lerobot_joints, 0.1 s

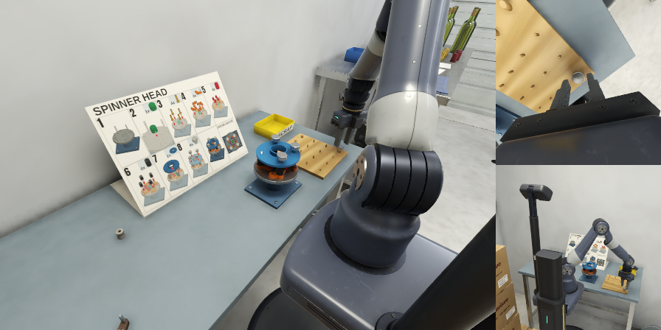R joints 62 42 92 0 46 -35, 272 -391 857, 0 0 -100, -45 -89 0, 34. Torso joints 492. Base. Camera 43 424 1314, 51 -62 -60, -76 -65 3
{"j1.pos": 61.5, "j2.pos": 42.4, "j3.pos": 91.8, "j4.pos": -0.1, "j5.pos": 45.7, "j6.pos": -34.8, "grip.pos": 31, "t1.pos": 492.1, "forward.pos": 0.0, "left.pos": 0.0, "turn_left.pos": 0.0}

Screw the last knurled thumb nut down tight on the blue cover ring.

{"j1.pos": 61.4, "j2.pos": 43.9, "j3.pos": 91.7, "j4.pos": -0.1, "j5.pos": 44.3, "j6.pos": -34.7, "grip.pos": 31, "t1.pos": 492.1, "forward.pos": -0.1, "left.pos": -0.1, "turn_left.pos": 0.0}
